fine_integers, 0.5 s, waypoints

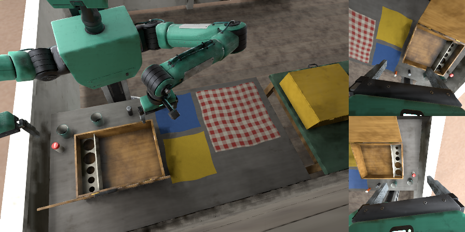R 437 -351 484, 0 0 -100, 0 -100 0, 110. L 491 102 421, 0 0 -100, 0 -100 0, 110. Base. Camera 820 -23 1092, -40 24 -89, 41 91 6
43683,-35060,48420,-31410,6,22,11000,49053,10237,42134,-31412,-14,26,11000,0,0,0

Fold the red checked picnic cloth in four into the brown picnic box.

43669,-35235,48350,-31410,6,22,11000,49032,10078,42171,-31412,-14,26,11000,-215,2137,63
